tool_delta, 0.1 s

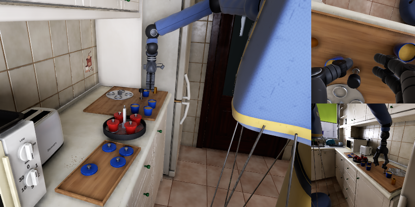R -14 457 1412, 0 100 0, -4 0 -100, 42, tips 0 -33 177, 15 32 178, -15 31 178. Base. Camera 1462, 2 38 93, 100 -4 0

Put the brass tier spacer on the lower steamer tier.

R507446502501499506500t500500500i500500500m500500500 B500500500
